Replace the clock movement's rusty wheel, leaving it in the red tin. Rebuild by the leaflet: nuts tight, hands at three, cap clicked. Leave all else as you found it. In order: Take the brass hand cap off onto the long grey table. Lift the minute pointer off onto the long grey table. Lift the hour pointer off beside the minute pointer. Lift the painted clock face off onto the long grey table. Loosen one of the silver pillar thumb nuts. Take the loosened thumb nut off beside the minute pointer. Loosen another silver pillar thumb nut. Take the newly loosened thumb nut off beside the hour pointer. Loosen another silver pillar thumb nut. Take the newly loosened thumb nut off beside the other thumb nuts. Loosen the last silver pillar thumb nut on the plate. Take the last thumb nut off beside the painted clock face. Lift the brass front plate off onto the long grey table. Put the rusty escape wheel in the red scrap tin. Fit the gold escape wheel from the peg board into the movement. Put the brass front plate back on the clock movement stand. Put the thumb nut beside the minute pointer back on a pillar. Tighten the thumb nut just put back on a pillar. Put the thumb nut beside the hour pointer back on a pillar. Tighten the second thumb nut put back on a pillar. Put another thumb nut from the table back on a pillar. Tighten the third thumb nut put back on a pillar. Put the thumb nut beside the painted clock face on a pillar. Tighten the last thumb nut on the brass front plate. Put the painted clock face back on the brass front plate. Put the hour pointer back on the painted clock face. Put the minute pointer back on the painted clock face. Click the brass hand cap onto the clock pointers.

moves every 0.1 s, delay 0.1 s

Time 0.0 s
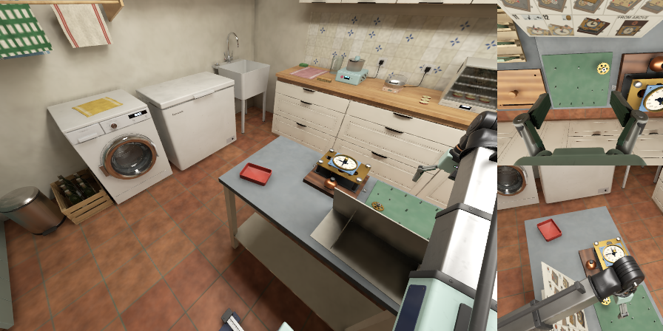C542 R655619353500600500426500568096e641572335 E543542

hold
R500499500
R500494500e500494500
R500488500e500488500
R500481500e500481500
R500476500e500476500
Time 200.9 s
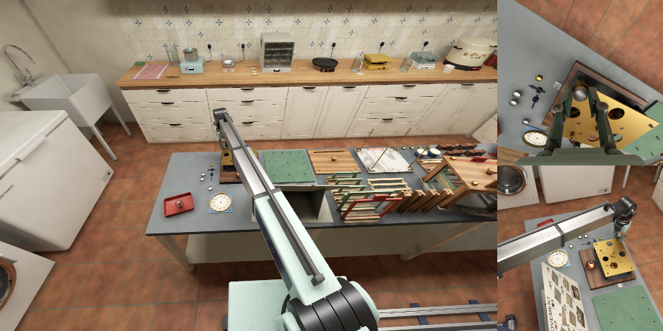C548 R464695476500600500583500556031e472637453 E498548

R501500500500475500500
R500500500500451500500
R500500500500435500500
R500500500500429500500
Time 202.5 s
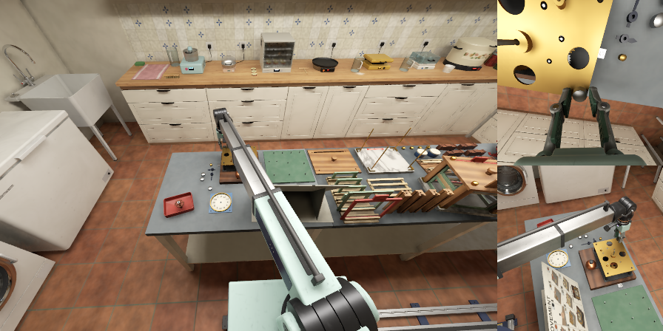C548 R464695476500600500407500463031e473637452 E498548

R500500500500428500500
R500500500500427500500
R500500500500427500500
R500500500500429500500
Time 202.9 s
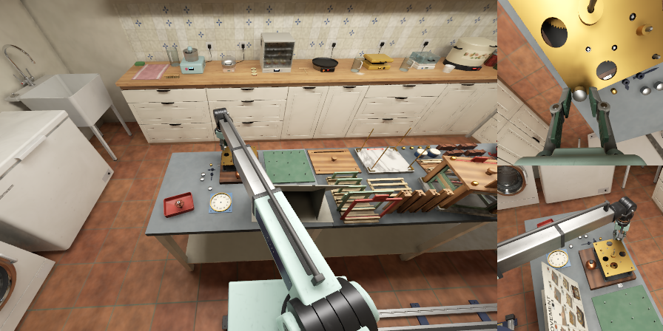C548 R464695476500600500482500402031e473637453 E498548

R500500500500437500500
R500500500500447500500
R500500500500458500500
R500500500500469500469
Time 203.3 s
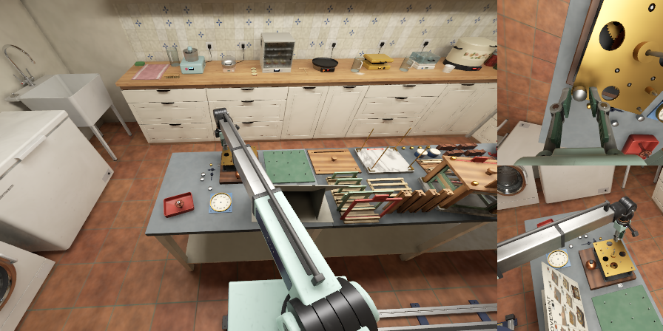C548 R464695476500600500553500415031e473637453 E498548

R500500500500481500500
hold
hold
hold
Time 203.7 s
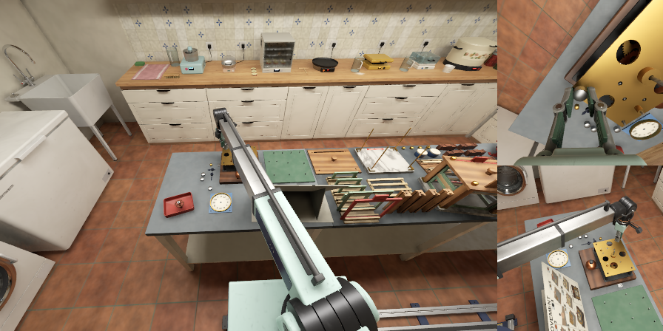C548 R464695476500600499571500430023e473637453 E498548

hold
R500500500500523500500
R500500500500545500500
R500500500500561500500
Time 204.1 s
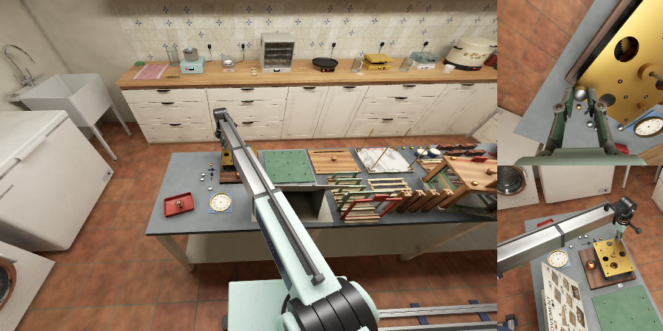C548 R464695476500600499553500415023e473637453 E498548

R500500500500565500500
R500500500500566499500
R500500500500566499500
R500500499500565499500
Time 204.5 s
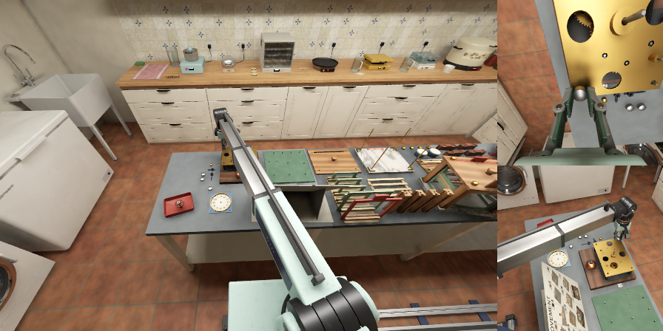C548 R464695476500600500475500403023e473637453 E498548

R500500499500566500500
R500500499500566500500
R500500499500566500500
R500500499500566500500
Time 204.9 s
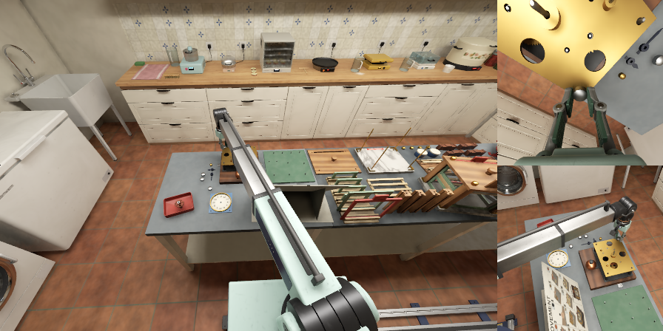C548 R464695476500600500413500451023e473637453 E498548

R500500499500566500500
R500500499500566500500
R500500499500566500500
R500500499500566500500
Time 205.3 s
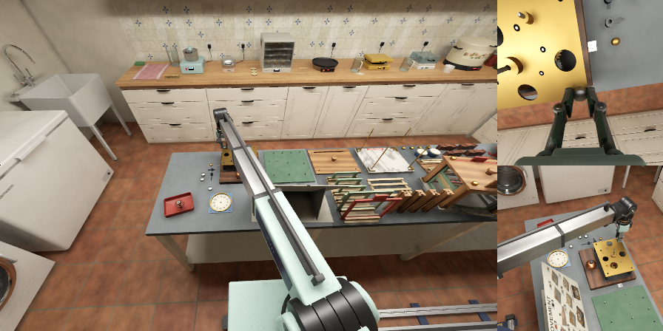C548 R464695476500600500404500530023e473637453 E498548

R500500499500566500500
R499500499500566500500
R499500499500565500500
R499500499499561500500
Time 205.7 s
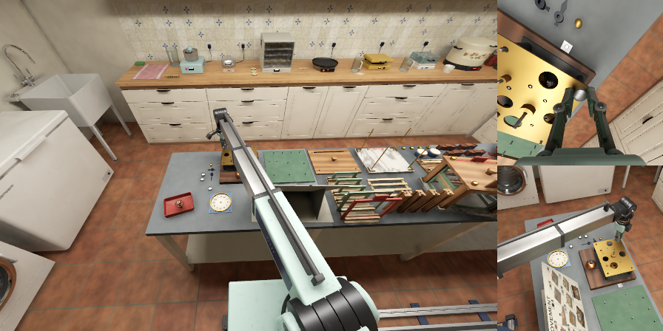C548 R464695476500600500455500590023e473637452 E498548

R499500500499555500500
R500500500500549500500
R500500500500543500500
R500500499500537500500
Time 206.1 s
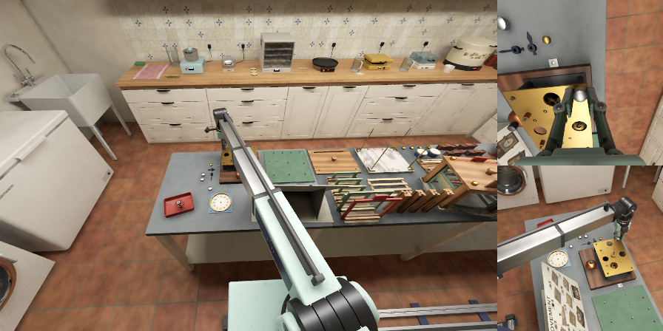C548 R464695476500600500510500600023e473637453 E498548

R500500499500531500500
R500500499500521500500
hold
hold
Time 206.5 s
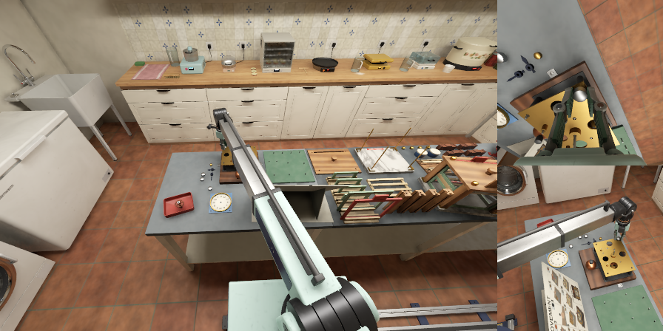C548 R464695476500600500542500591023e473637452 E498548

hold
hold
R500500499500501500514
hold
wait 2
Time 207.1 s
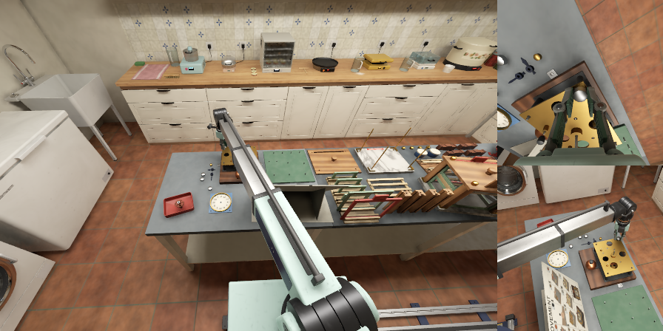C548 R464695476500600500543500590028e473637452 E498548

hold
hold
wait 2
R500490500
R500482500500498500500
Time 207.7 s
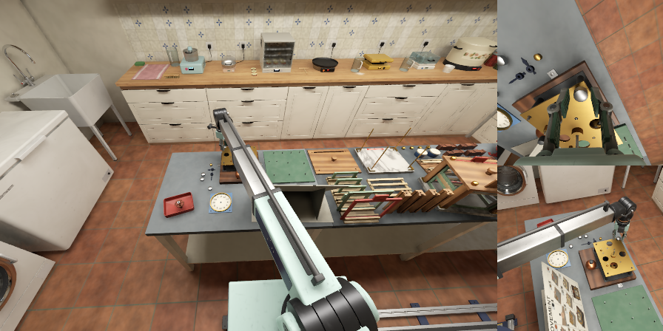C548 R464695476500600500544500590037e473637452 E498548

R497478496500486500500
R492482491500473500500
R482487479500463500500
R473491468500458500500
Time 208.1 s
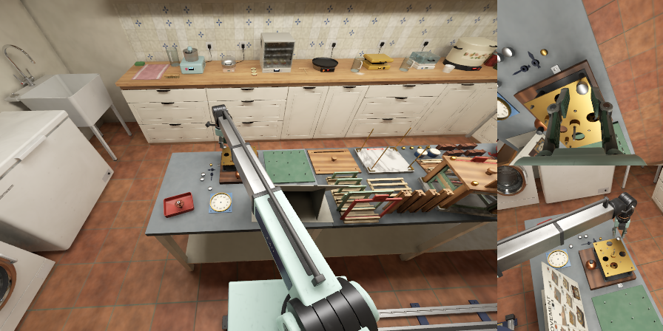C548 R462689474500600500525500597037e470630449 E498548

R465495457500457500500
R459498451500457500500
R456502447500453500500
R456506447499446500500
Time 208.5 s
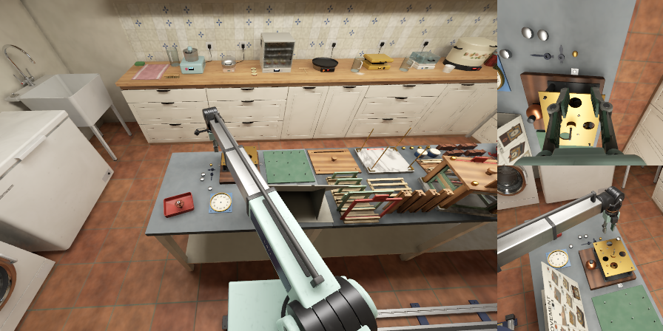C548 R450687459500600500472500596037e459629434 E498548

R460516452499440500500
R466526459500437500500
R474537469500437500500
R481544478500441500500
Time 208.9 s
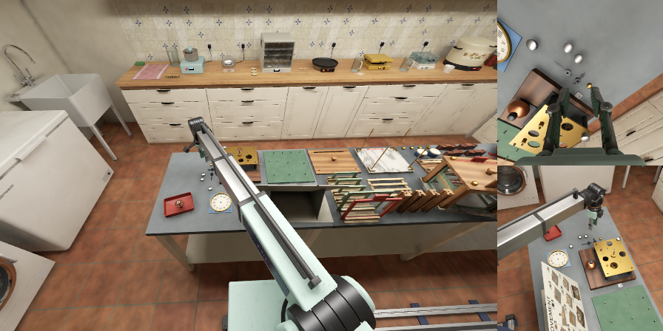C548 R437692444500600500420500561037e449633422 E498548

R489542488499452500500
R495533494499466500500
R499519498500481500500
R500509499500491501500
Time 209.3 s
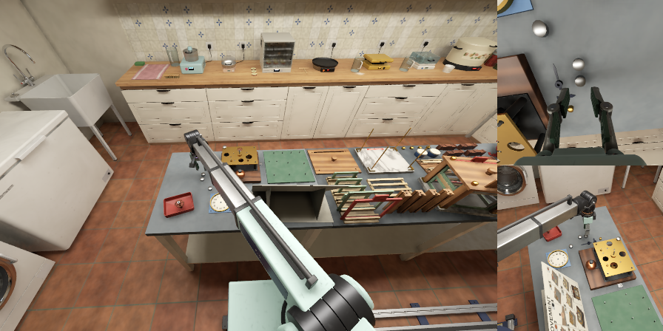C548 R432706438501600500400501503037e445646417 E498548

hold
hold
hold
hold
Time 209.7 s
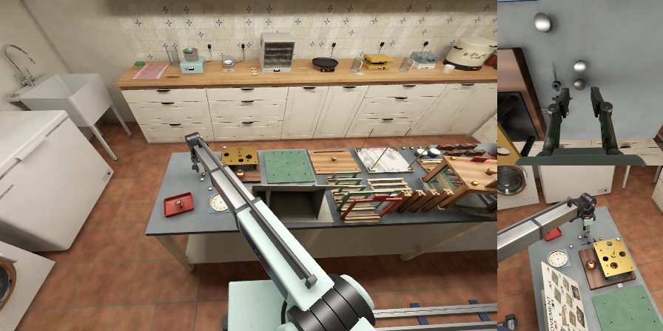C548 R432708438500600500400500495037e445648417 E498548

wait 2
R500509500
R500517500
R500524501
R500523501
R500517500
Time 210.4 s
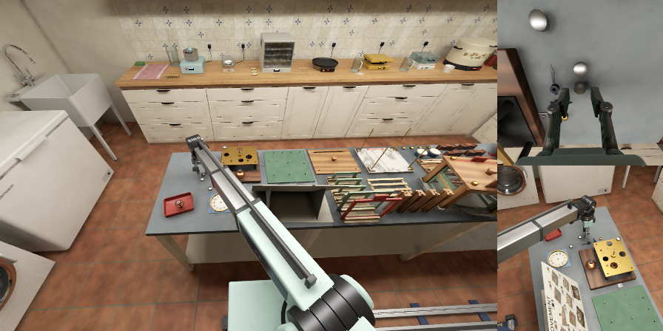C548 R432713438500600500400500495037e445652417 E498548

R500510500
hold
hold
R500500500500500500463
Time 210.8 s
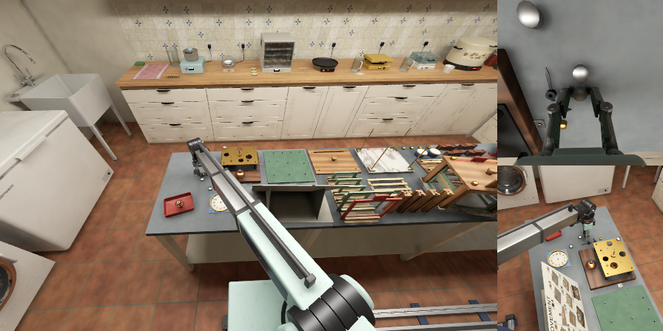C548 R432718438500600500400500495037e445656417 E498548

hold
hold
hold
hold
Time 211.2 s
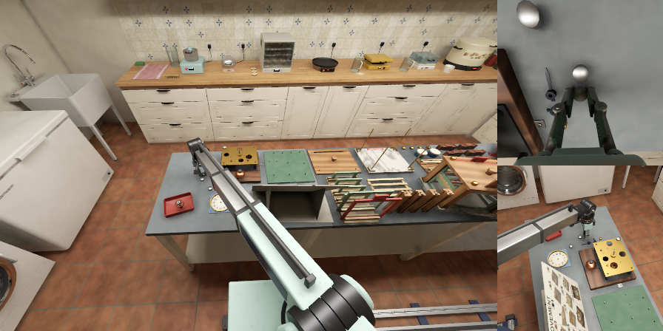C548 R432718438500600500400500495024e445656417 E498548

hold
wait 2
R500490500
R500477500500496500500
R502460500500482500500
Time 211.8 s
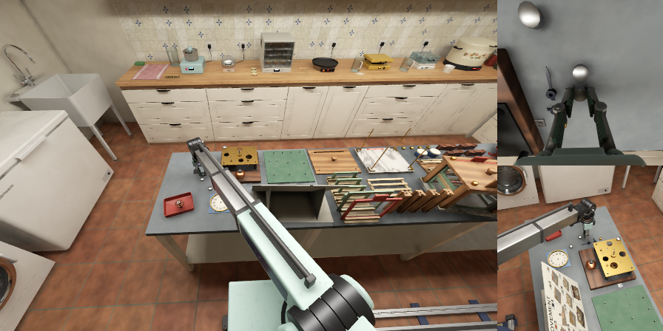C548 R432714438500600500400500494024e445653417 E498548

R504447500500465500500
R513442501500449500500
R523443502500440500500
R538453504500435500500
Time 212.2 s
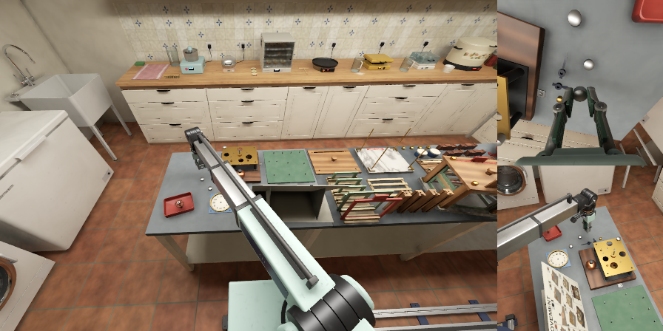C548 R436695438500600500417500444024e449636417 E498548

R550465505500434500500
R561479506500437500500
R567489506500440500500
R570497506500443500500
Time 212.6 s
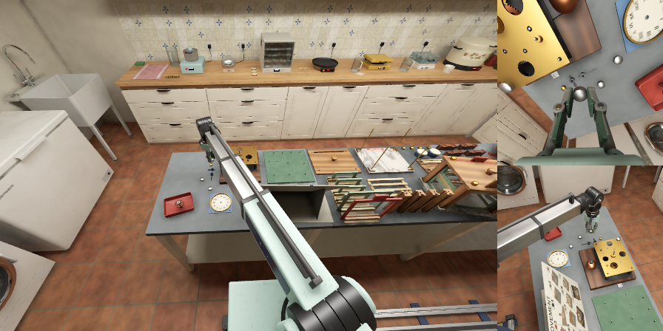C548 R456685440499600499481499402024e467628418 E498548

R570500507501445500500
R570500507501445499500
R570500507501446499500
R571500507500449499500
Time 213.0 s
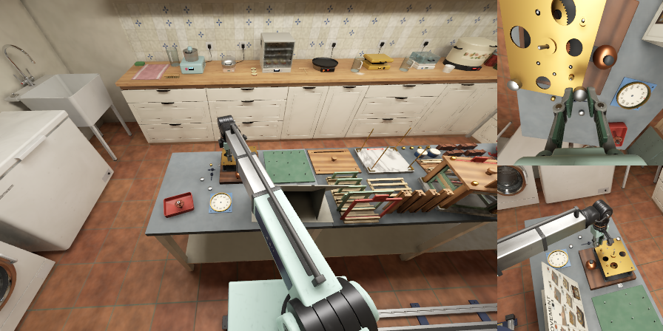C548 R481685442500600500547500412024e489628419 E498548

R570501507500453500500
R567504506500453500500
R561508505500453500500
R546513504500453499500
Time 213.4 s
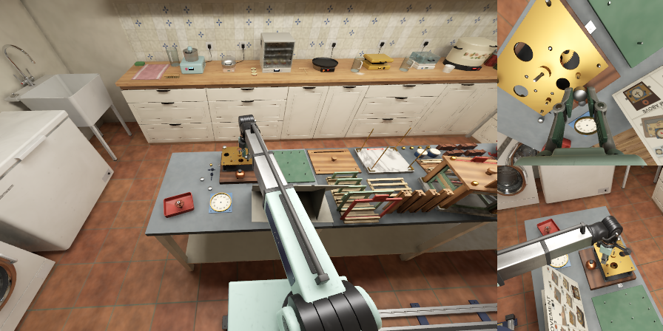C548 R505687445499600500588500452024e510629420 E498548

R530515503500456499500
R515511502500469499500
hold
R501502500
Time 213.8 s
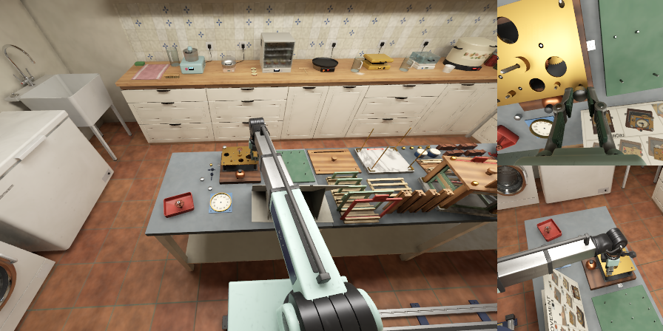C548 R513691445500600500600500491024e517632421 E498548

hold
hold
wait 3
R500502500
R500505500
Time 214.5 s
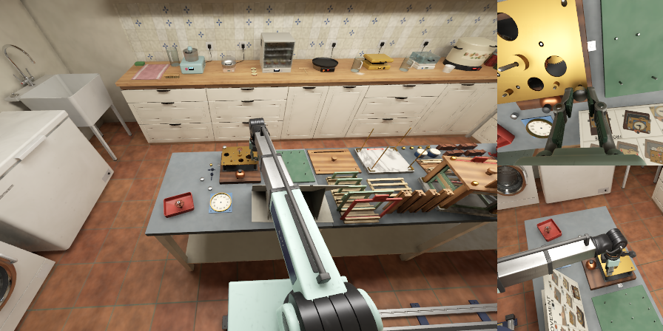C548 R513691445500600500600499492024e517633421 E498548

R500507500
R500507500
R500507500
R500507500
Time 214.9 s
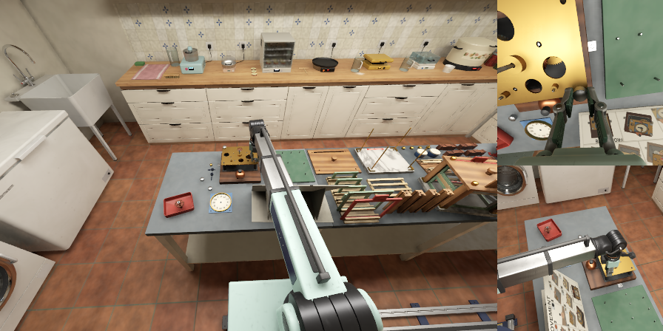C548 R513694445500600500600499492024e517635421 E498548

hold
hold
hold
R500501500500524500500
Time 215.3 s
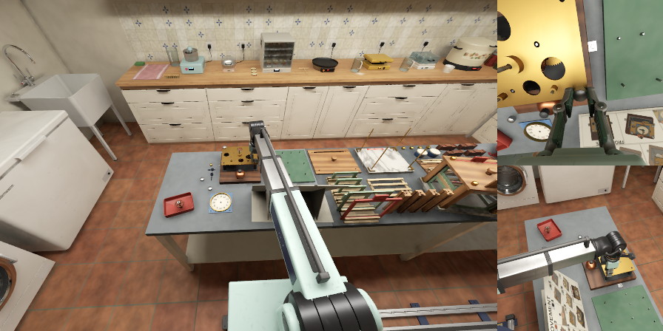C548 R513695445500600500600500492024e517636421 E498548

R500501500500549500500
R500501500500567500500
R500501500500571500500
R500500500500572500500
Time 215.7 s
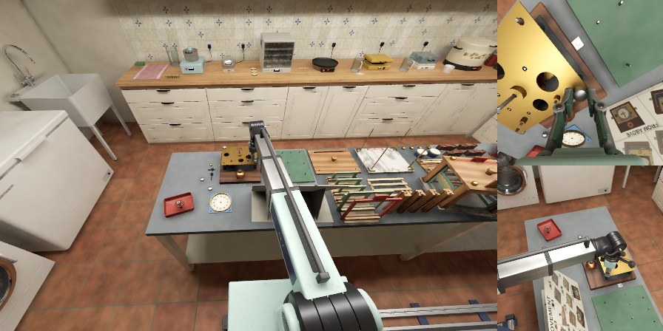C548 R513695446500600500579500439024e517636421 E498548

R501500500500573500500
R501500500500573500500
R501500500500573500500
R501500500500572500500
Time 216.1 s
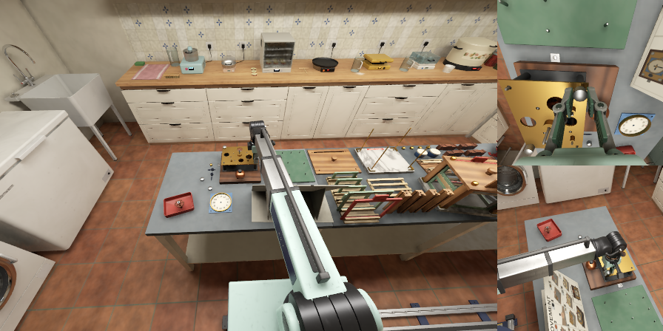C548 R513695446500600500491500400024e517636421 E498548

R500500499500572499500
R500500499500573499500
R501500499500573500500
R501500499500573500500
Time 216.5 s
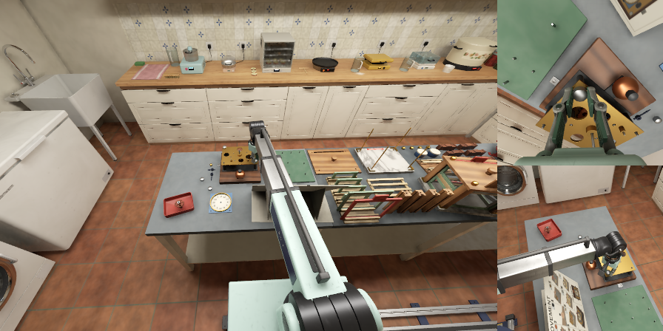C548 R513695446500600500417500445024e517636421 E498548

R501500499500573500500
R500500499500573500500
R500500499500572500500
R500500499499572500500
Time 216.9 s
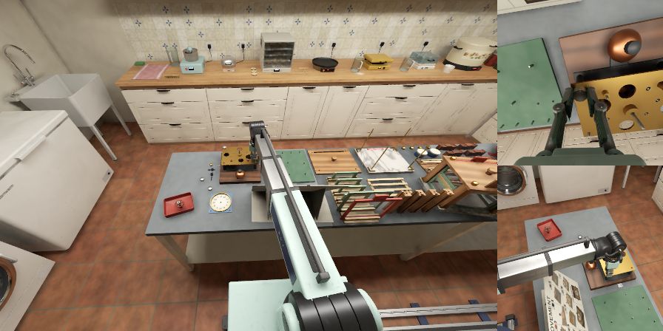C548 R513695446500600500405500531024e517636421 E498548

R500500499499572500500
R500500499500573500500
R500500499500573500500
R500500499500573500500
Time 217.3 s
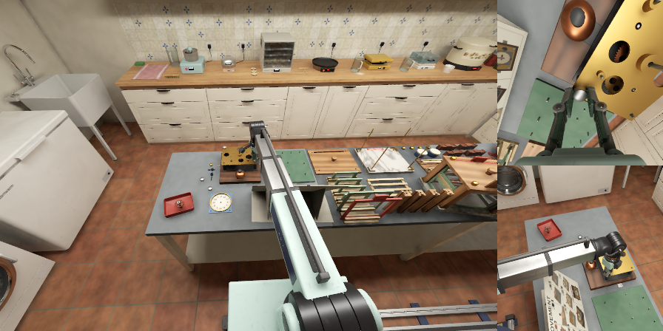C548 R513695446500600500464500593024e517636421 E498548

R500500499500573500500
R500500500500572500500
R500500500500571500500
R500500500500563500500
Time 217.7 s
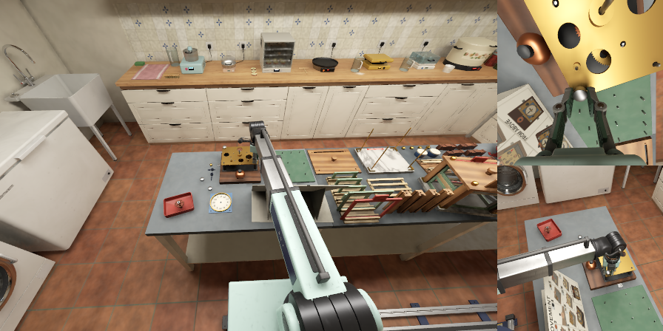C548 R513695445500600500550500587024e517636421 E498548

R500500500500553500500
R500500500500541500500
R500500500500532500510
R500500500500519500508
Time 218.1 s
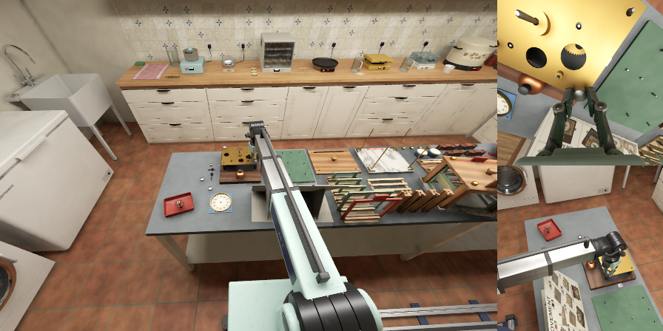C548 R513695445500600500588500547024e517636421 E498548

R500500500500509500500
hold
R500500500500496500500
R500500500500475500500
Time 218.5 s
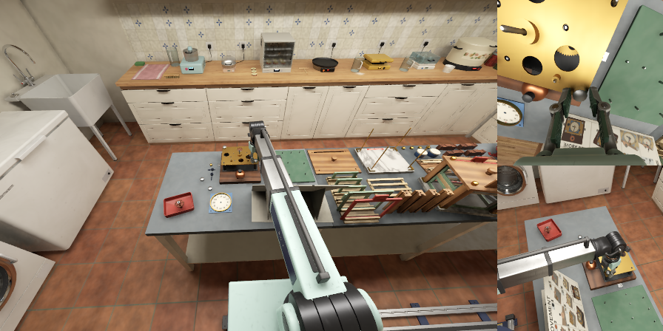C548 R513695445500600500592500540032e517636421 E498548

R500500500500452500500
R500500500500435500500
R500500500500429500500
R500500500500428500500
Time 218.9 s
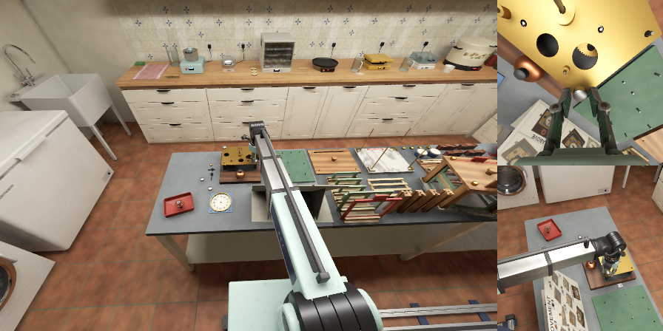C548 R513695445500600500545500589032e517636421 E498548

R500500500500428500500
R500500500500427500500
R500500500500427500500
R500500500500427500500
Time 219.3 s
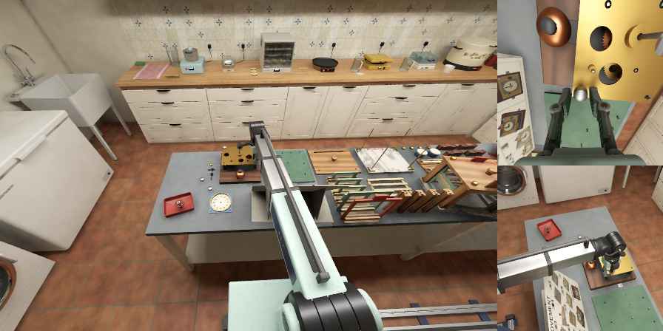C548 R513695445500600500469500595032e517636421 E498548

R500500500500428500500
R500500500500428500500
R500500500500427500500
R500500500500427500500
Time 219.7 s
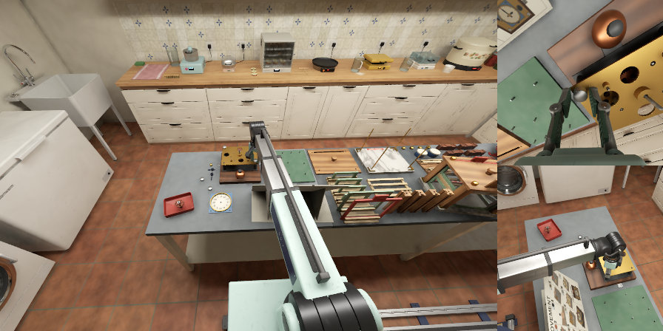C548 R513695445500600500407499536032e517636421 E498548

R500500500500427499500
R500500500500428499500
R499500500500428500500
R500500500500427500500
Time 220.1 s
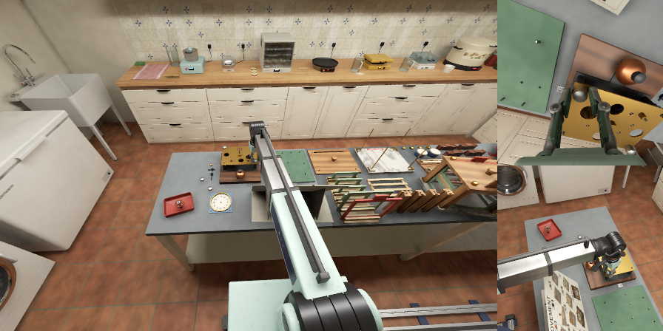C548 R513695445500600500420500441032e517636421 E498548

R500500500500427500500
R500500500500427500500
R500500500500429500500
R500500500500437500500
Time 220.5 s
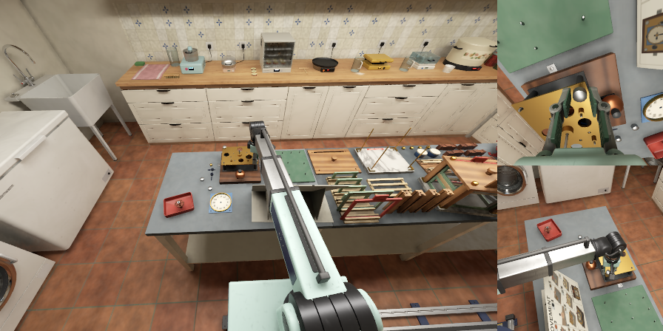C548 R513695445500600500496500400032e517636421 E498548

R500500500500447500500
R500500500500459500500
R500500500500469500468
R500500500500481500500
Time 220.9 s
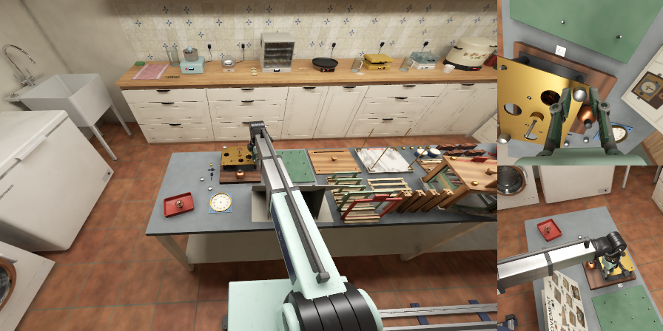C548 R513695445500600500550500413032e517636421 E498548

hold
hold
hold
hold
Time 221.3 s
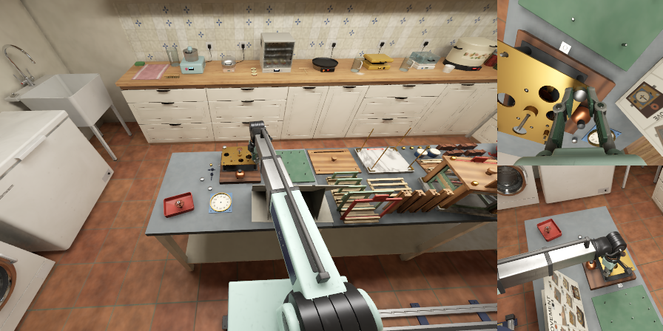C548 R513695446500600500556500417023e517636421 E498548

R500500500500525500500
R500500500500550500500
R500500500500567500500
R500500500500571500500
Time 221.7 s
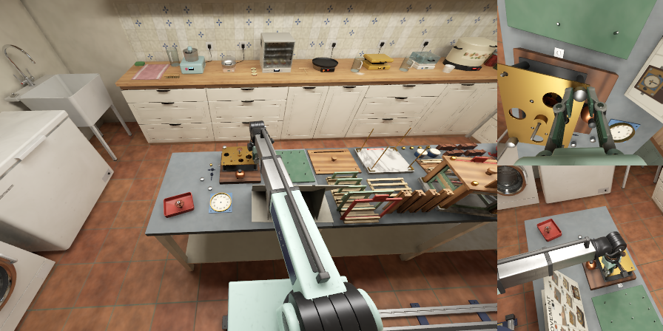C548 R513695446500600500513500401023e517636421 E498548

R500500500500572500500
R500500500500572500500
R500500500500573500500
R500500500500573500500
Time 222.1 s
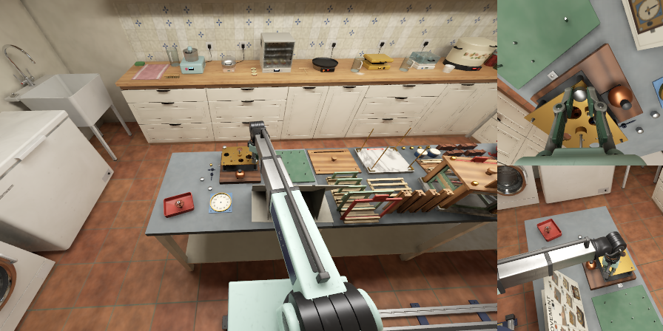C548 R513695446500600500431500428023e517636421 E498548

R500500500500573500500
R500500500500572500500
R500500500500572500500
R500500500500573500500
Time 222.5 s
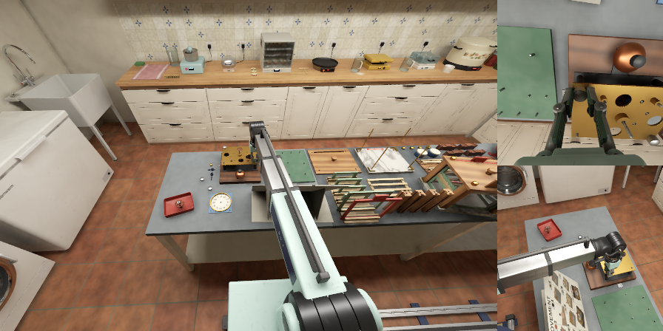C548 R513695446500600500400500508023e517636421 E498548

R500500500500573500500
R500500500500573500500
R500500500500573500500
R500500500500573500500
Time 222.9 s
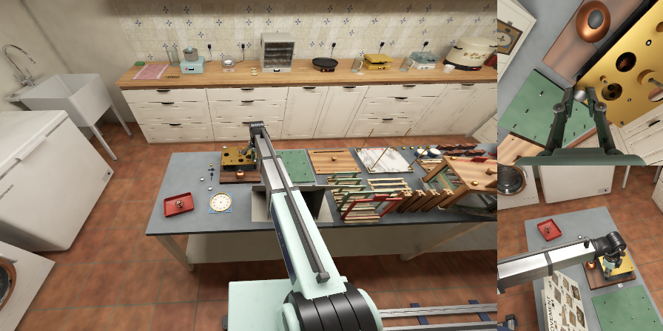C548 R513695446500600500435500576023e517636421 E498548

R500500500500572500500
R500500500500572500500
R500500500500573500500
R500500500500571500500
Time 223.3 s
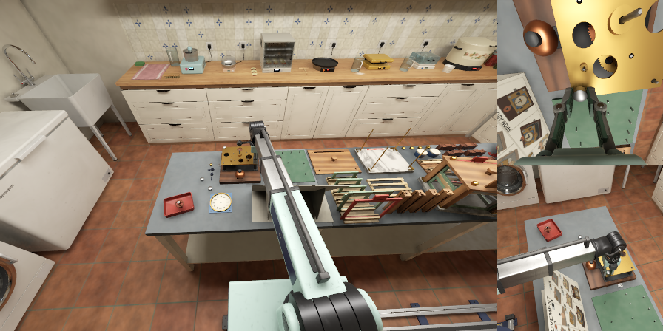C548 R513695446500600500519500598023e517636421 E498548

R500500500500563500500
R500500500500553500500
R500500500500542500500
R500500500500532500510
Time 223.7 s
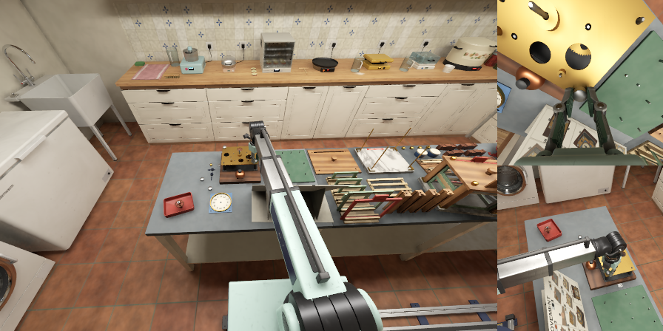C548 R513695446500600500584500555023e517636421 E498548

R500500500500519500508
hold
hold
R500500500500496500500
